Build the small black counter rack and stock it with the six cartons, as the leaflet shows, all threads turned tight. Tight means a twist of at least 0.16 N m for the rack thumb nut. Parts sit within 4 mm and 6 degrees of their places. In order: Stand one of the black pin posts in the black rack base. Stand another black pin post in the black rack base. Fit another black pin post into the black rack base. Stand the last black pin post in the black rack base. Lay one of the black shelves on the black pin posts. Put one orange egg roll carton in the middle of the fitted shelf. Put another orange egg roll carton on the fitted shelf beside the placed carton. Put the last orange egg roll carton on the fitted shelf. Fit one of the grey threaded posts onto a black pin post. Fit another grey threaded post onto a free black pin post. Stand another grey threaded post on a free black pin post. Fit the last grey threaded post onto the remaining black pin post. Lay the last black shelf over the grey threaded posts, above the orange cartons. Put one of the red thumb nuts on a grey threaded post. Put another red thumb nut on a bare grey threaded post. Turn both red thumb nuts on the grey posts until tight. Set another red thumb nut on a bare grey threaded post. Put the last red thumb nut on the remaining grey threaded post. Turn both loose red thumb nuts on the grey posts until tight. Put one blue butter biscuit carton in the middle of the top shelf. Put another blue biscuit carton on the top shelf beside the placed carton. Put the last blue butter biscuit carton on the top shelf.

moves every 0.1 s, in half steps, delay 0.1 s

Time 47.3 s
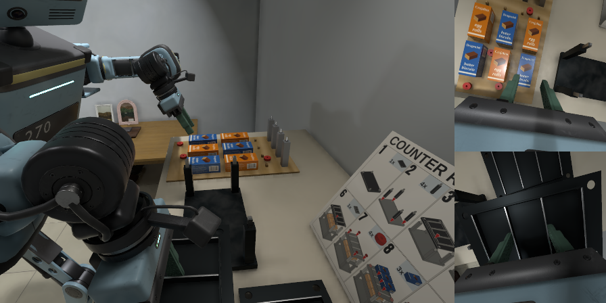C528 R482578300519598501505500400069e397539288 L470578432543590504508501400043e441539506

R515486604e535496525
R516498609501496502500e541502531
R516498609e540500534
R514498610500498500500e540496537
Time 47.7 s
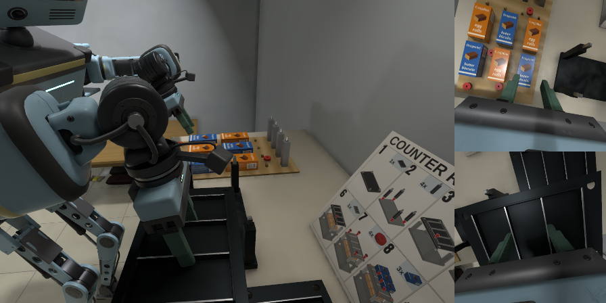C528 R485576323519598501507500400069e405539294 L470578432543590504508501400043e441539506

R513498611500496500500
R514498610
R513500609
R514498607502496499500
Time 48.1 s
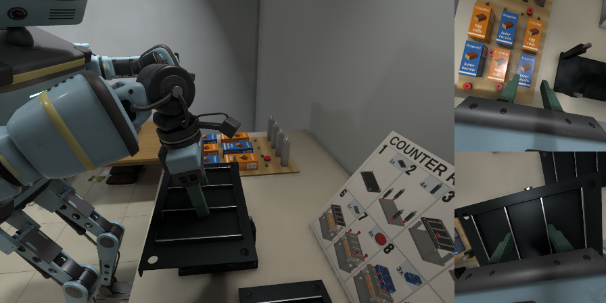C528 R489576348519598501508500400069e415539305 L470578432543590504508501400043e441539506

R515498604e540496558
R511500591500498500500e536492556
R508502570500498500500e527496546
R505502539e514500525
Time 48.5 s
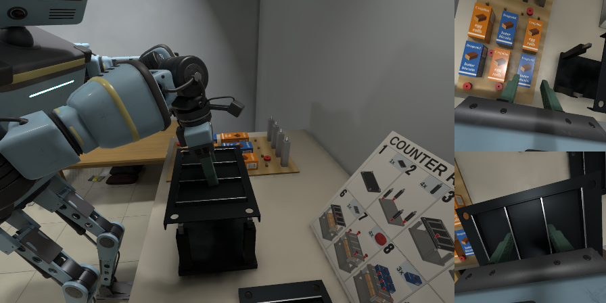C528 R491577368519598502511500401069e423538317 L470578432543590504508501400043e441539506

hold
R499498498
hold
R498502501
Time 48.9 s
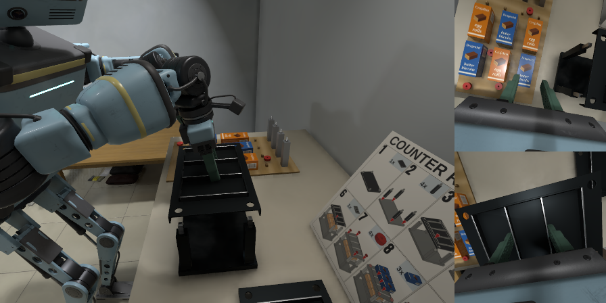C528 R492577369519598502511500401069e424538318 L470578432543590504508501400043e441539506

R499522498
R499540496499500498500
R499530496
hold
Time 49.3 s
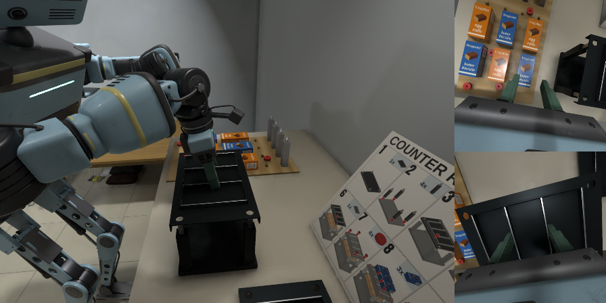C528 R491584369520598502511500401069e423541317 L470579432543590504508501400043e441539506

hold
hold
hold
R500502500500502500500
R498506501
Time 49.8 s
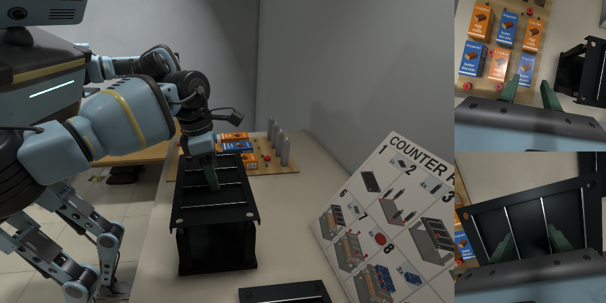C528 R491584369520598502510500401069e423541317 L470578432543590504508501400043e441539506

R498508501
R500506500
R500508500
R499508498
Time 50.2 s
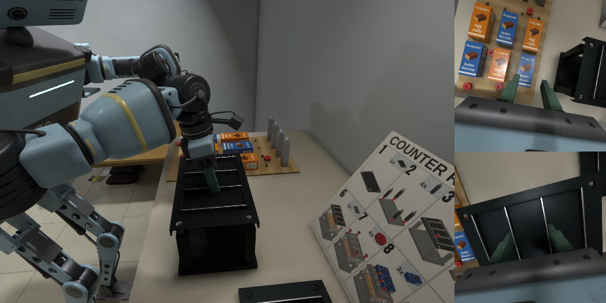C528 R491586369520598502510500401069e423543317 L470578432543590504508501400043e441539506

R499508498
R500508500
R500508500
R500508500
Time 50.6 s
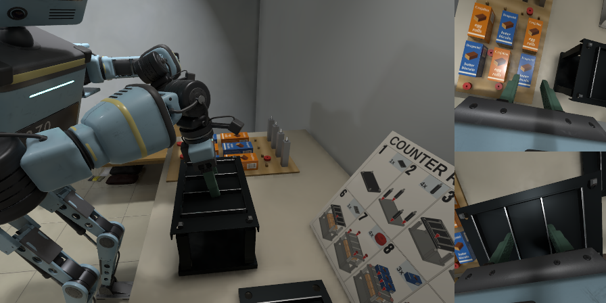C528 R491588369520598502510500401069e423544317 L470578432543590504508501400043e441539506

R500508500
R500506500
R498506501
R498508501
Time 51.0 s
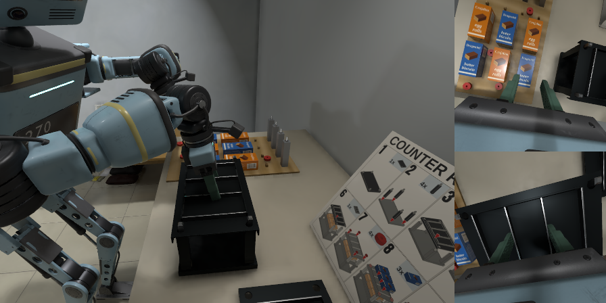C528 R491590369520598502510500401069e423545317 L470578432543590504508501400043e441539506

hold
hold
R500502500500500500512 L500500500500500500533
hold
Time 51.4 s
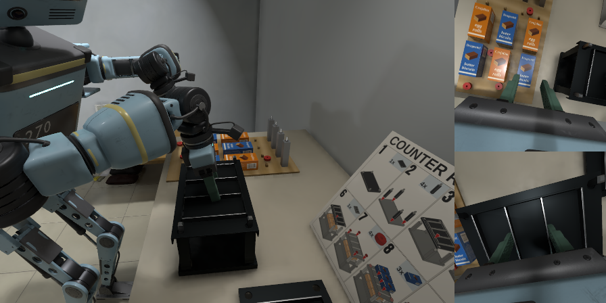C528 R491591369520598502510500401077e423545317 L470578432543590504508501400053e441539506

hold
hold
R500496500 L504502502
R500476500 L522514510500502506500
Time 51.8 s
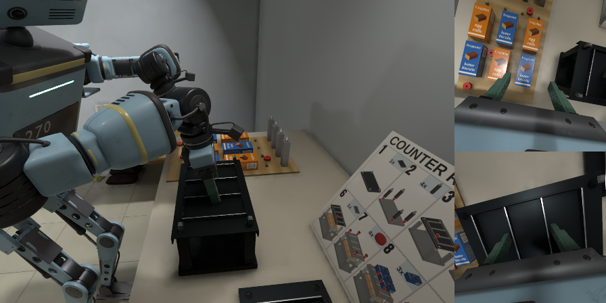C528 R491591369520598502510500401081e423545317 L470579432543590504508501400076e441539506

R502456509500502500500 L543526521499506508500
R511454533500506500500e518470529 L559536528499508511500
R517464559500508500500e527472551 L569544533499510514500
R522480574500512500500e531480569 L573546534500510516500
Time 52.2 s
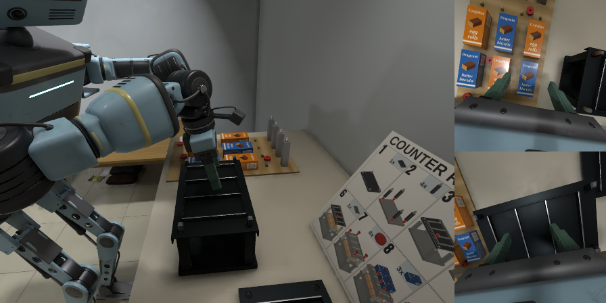C528 R493582376520598501506500400081e426540323 L482586437535594502503501400076e440543509

R523494581501514502500 L576544535500510516500
R523504581501512502500 L573544532499510514500
R522504577500510500500 L567544531499510514500
R520502565499510498500 L559536528499510511500
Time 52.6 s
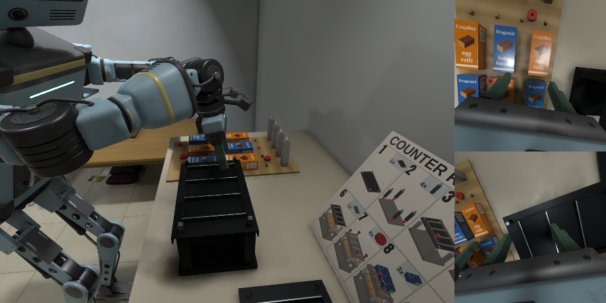C528 R499582393519598499497500400081e432538341 L498596444523597500495501400076e440547507

R515500551500508500500 L545528521499508508500
R508500527500504500500 L525514510
hold
hold
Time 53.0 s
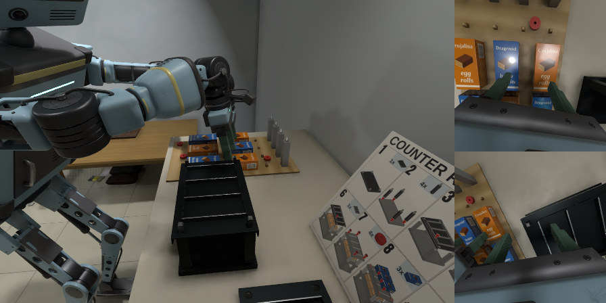C528 R501582400519598498493499400081e434538350 L505600447519598498491500400076e441548504

hold
B501501501
B504505511
B511512528
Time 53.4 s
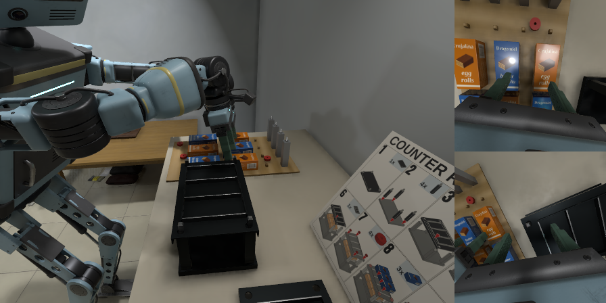C528 R501582402519598499494500400081e435538351 L505600450520598499492501400076e440548506

B517519544
B520523550
B518521545
B512514530
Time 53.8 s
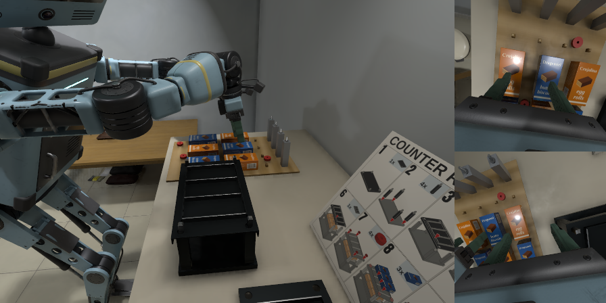C528 R512582434519598501508499400081e452538374 L508601482519598501506500400076e436548527

hold
hold
hold
hold
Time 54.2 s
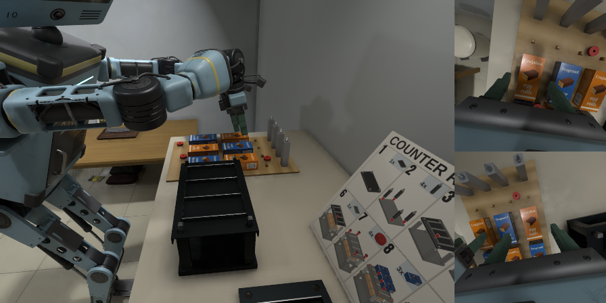C528 R512582437519598501510500400081e454538377 L508600485520598502508500400076e435548530

hold
hold
hold
R500522500500500500496
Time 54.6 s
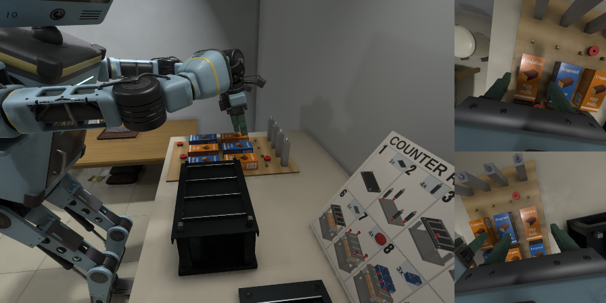C528 R512582438519598501510500400081e454538377 L508600485519598502508500400076e435548530

R500546503
R500562503
R500564503
R498558501
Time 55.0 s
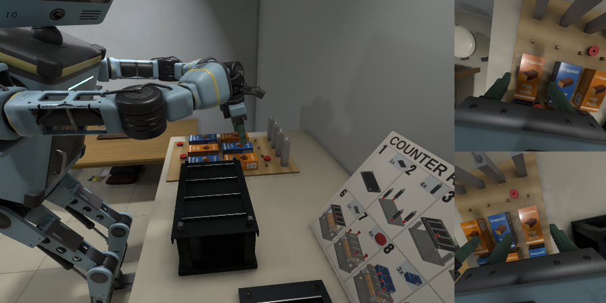C528 R512594439519598501510499401077e454545377 L508600485519598502508500400076e435548530

R500546503500498500500
R501526502
hold
hold
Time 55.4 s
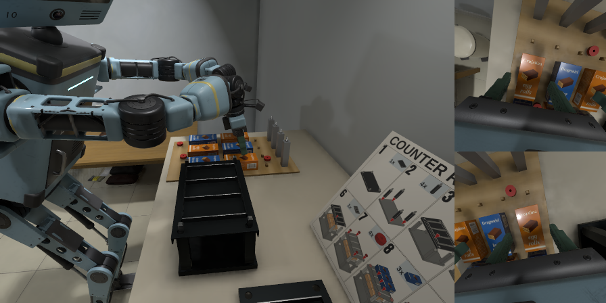C528 R512600439519598501511499401077e454548377 L508600485519598502508500400076e435548530

hold
R498530501 L500530500
R498560501 L498560501
R500570500e495530504 L498572501
R501558502502500499500e496522501 L502560499
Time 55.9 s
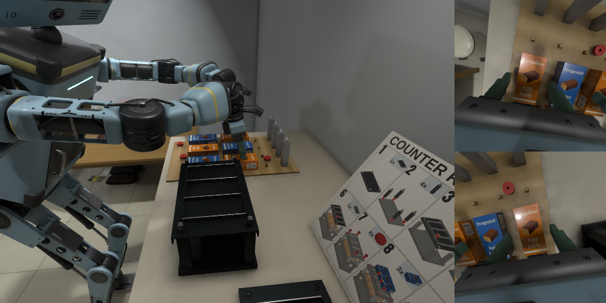C528 R511609439519598501511499401077e453553378 L508609485519598502508500400076e435553530

R500536500 L499536498
hold
hold
hold
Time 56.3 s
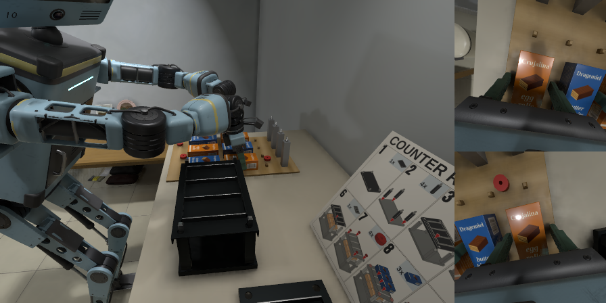C528 R511615439519598502511500401077e452555378 L507615485519598502508500400076e434555529

R500500500500500500476 L500500500500498500476
hold
hold
hold
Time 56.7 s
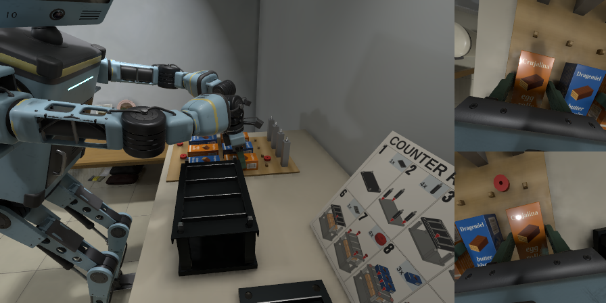C528 R511615439519598502511500401056e452555378 L508615485519598502509500400056e434555529

R500494500 L500496500
R498466501 L500470500
R500432500 L502438499
R504408489500498500500 L499416490500498500500
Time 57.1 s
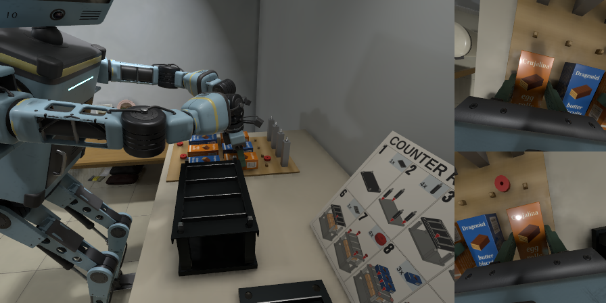C528 R511610439519598502511500401055e453552377 L508610485519598502509500400055e435553530

R507402475500494500500 L496410474498494501500e512452489
R516408454500488500500 L495422446500486500500
R521418436500482500500 L494440423500480500500
R525424425498480501500e502456453 L491450412501478502500
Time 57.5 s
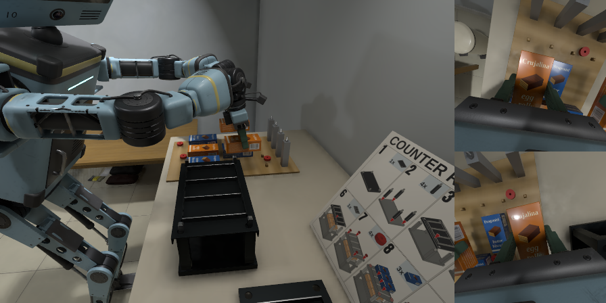C528 R514590432519598503518500402055e454542369 L507593477519598503516500401055e438544523

R528428422500480500500e499458453 L490452410501476502500
R529450415500478500500e496474450 L489452411500476500500
R533480410500476500500e493490450 L490456416500478500500
R531496417499478498500 L493462426500480500500
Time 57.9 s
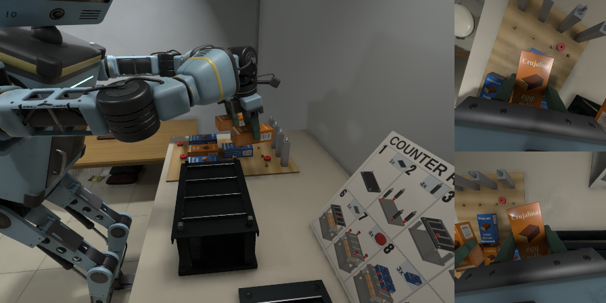C528 R520577414518598506534500406055e453536358 L504582457518598507534501406055e442538507

R524500434499482498500 L495470443499484498500
R511504464500490500500 L495484470
R503500492
L501500502500500500500
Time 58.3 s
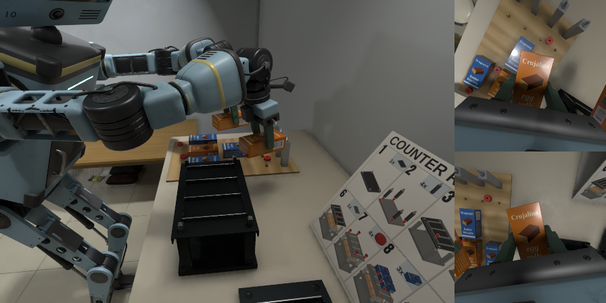C528 R524577402517598509544500410055e452537354 L503577447517598508543500410055e443536499

hold
hold
hold
hold
